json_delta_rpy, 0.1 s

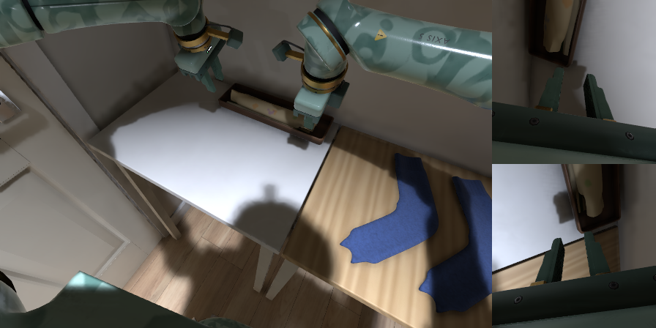R 581 10 916, 31 -6 -95, 93 -19 32, 28. L 628 260 917, 32 -7 -95, -93 18 -33, 28. Base. Head 19 54. Camera 181 24 1257, 56 19 -81, 33 -95 0

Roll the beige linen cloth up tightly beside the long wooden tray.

{"right": {"position": {"x": -3.5, "y": 0.2, "z": 2.8}}, "left": {"position": {"x": -3.5, "y": 1.2, "z": 3.0}}}
